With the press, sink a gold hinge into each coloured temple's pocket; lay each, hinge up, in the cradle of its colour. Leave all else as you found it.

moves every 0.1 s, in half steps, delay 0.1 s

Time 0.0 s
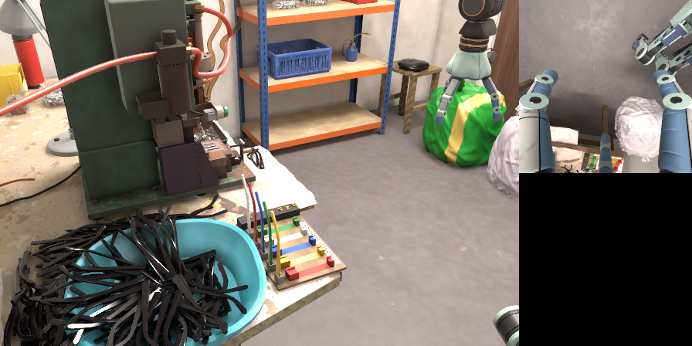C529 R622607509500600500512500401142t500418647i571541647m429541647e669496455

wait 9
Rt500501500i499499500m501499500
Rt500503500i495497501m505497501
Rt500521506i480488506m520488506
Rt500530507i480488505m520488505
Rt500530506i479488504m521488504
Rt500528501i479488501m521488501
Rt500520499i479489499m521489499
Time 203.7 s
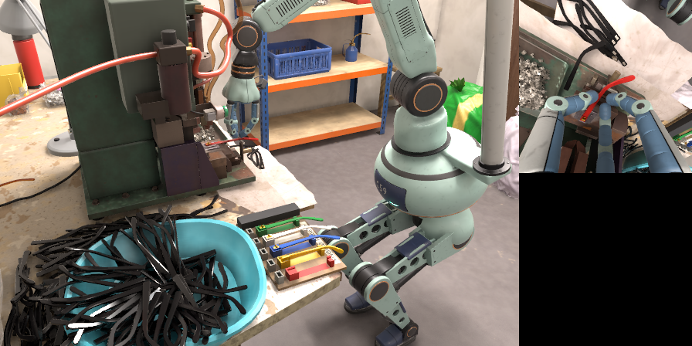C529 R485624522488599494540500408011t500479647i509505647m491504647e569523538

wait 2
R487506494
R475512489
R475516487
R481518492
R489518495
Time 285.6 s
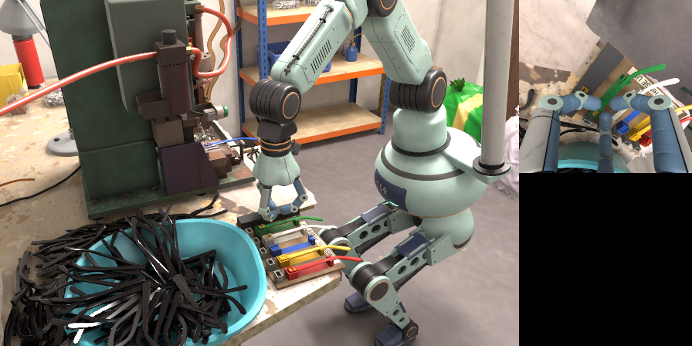C529 R508639451501600499554499416015t500484632i514508632m486508633e560538508

R485508526
R493506509
R498502502
hold
R500500500500498500500
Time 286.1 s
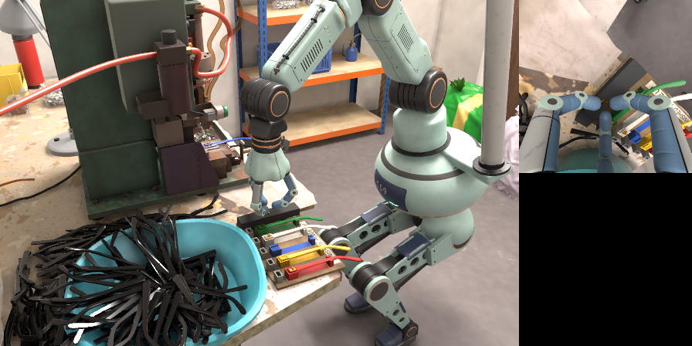C529 R505641456501600500556499417015t500484632i514508633m486508633e558538511

hold
hold
R500506500500502502500
R500512498502504502500
R500512498
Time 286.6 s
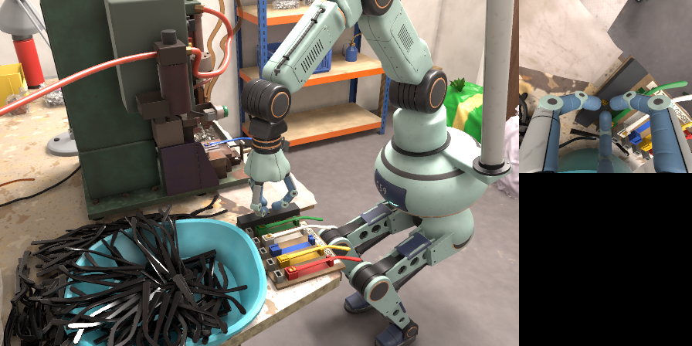C529 R505641456500600500556500417015t500484632i514508633m486508633e558538511

R500510500500502500500
hold
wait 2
Rt500505500i496497500m505497500
hold
Rt500505500i496497500
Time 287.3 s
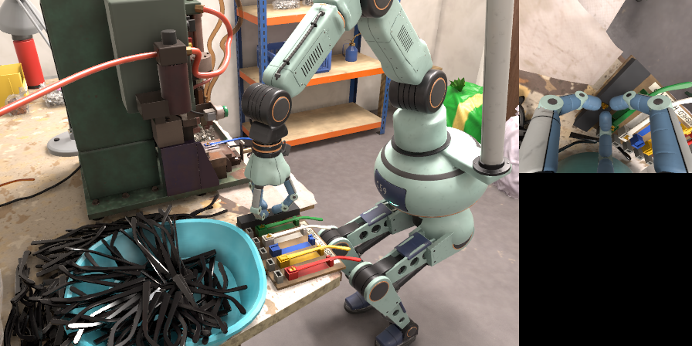C529 R505643456500600500555500416013t500485633i513507633m487507633e558538510

Rt500501499i498499498m502499498
Rt500503498i495498497m505497496
Rt500505497i493496495m507496495
hold
hold
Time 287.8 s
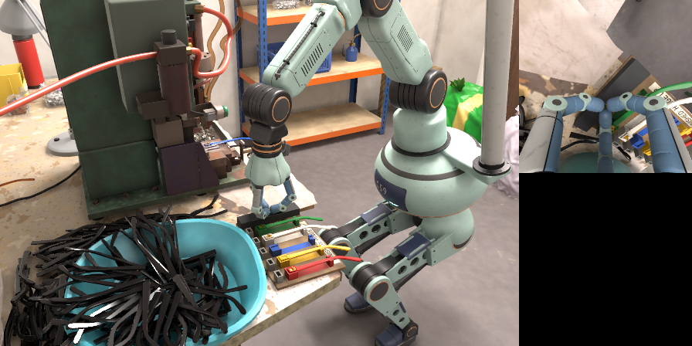C529 R505643456500600500555500417005t500489632i509505632m491505632e558538510

hold
R500496500t500505496
R500492498500502500500
R503488492500510500500
R504486482500524500500
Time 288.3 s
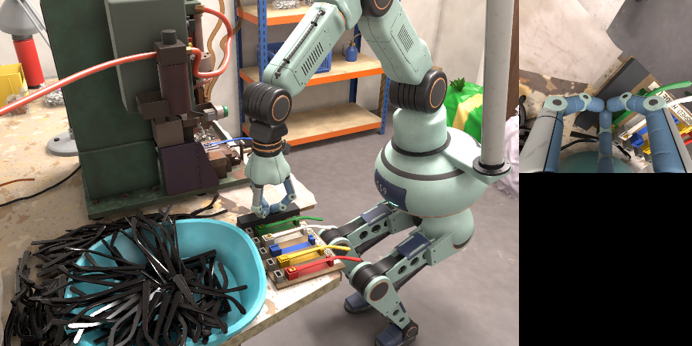C529 R505642456500600500555500416005t500489632i509505632m491505632e558538510

R506488466500544500500
R508494453500562500500
R510500449500570500500
R511500445498574500500
R511498447498574500500
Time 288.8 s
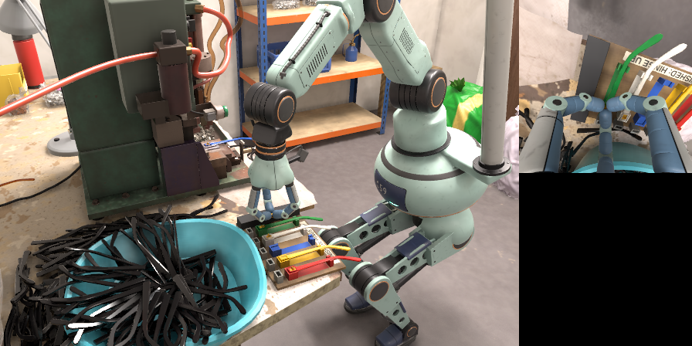C529 R507640446500600501513501401005t500489632i509505632m491505632e558541506

R511498445498574500500
R511500445498572498500
R509500447498574498500
R511498447500574500500
R511498447500572500500
